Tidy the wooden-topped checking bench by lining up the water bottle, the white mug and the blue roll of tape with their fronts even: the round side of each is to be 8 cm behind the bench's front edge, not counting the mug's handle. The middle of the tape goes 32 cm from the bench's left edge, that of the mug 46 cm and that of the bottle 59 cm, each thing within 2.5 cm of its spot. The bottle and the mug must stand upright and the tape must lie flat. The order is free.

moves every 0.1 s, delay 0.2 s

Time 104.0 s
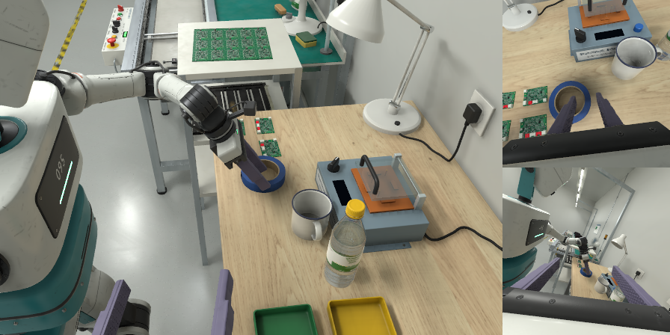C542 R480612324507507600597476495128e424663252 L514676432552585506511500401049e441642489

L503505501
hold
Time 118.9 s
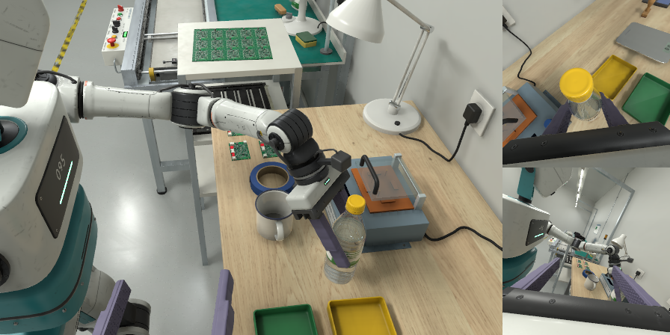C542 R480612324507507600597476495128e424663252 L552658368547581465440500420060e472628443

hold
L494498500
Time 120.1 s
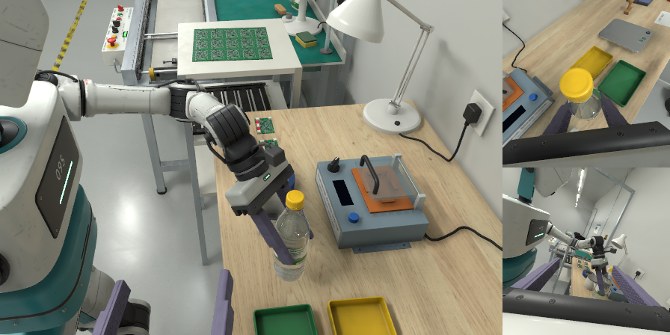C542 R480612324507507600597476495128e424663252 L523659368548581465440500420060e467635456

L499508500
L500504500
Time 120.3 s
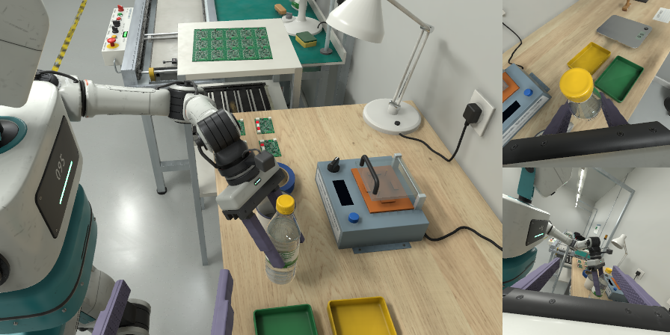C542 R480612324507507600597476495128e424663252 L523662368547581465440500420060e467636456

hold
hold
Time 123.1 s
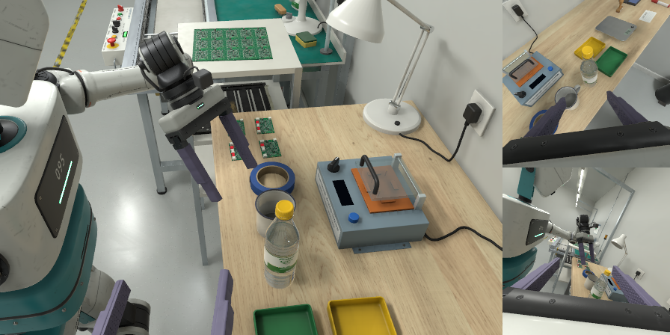C542 R480612324507507600597476495128e424663252 L497638392546582466441500420101e459626476

hold
hold
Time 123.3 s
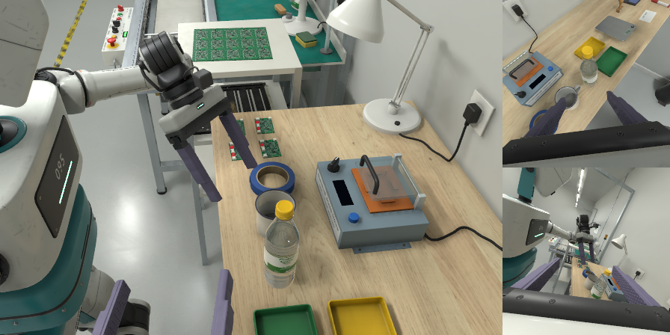C542 R480612324507507600597476495128e424663252 L497638392546582466441500420101e459626476

hold
hold
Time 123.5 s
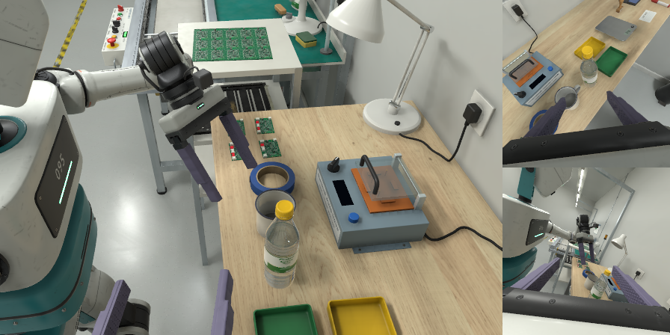C542 R480612324507507600597476495128e424662252 L497638392546582466441500420101e459626476

hold
hold
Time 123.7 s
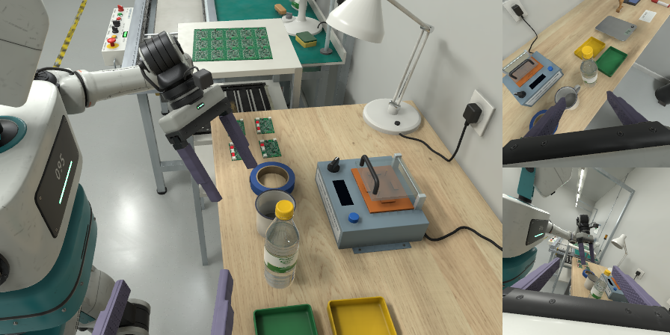C542 R480612324507507600597476495128e424662252 L497638392546582466441500420101e459626476

done
